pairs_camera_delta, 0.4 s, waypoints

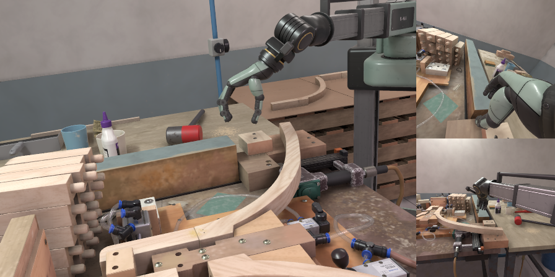R 79 -51 999, -5 99 11, -97 -8 24, 50, tips 15 14 124, 21 79 125, 4 79 125, -12 79 121. Camera 416, -10 -94 -32

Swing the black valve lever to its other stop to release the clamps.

position x=+78 y=+45 z=-147 rotation rx=-5.8 ry=+3.7 rz=-3.6 grip=-1 thumb thumb_x=+0 thumb_y=+0 thumb_z=+0 index index_x=-1 index_y=+1 index_z=+0 middle middle_x=+0 middle_y=+1 middle_z=+0 ring ring_x=+0 ring_y=+0 ring_z=+0
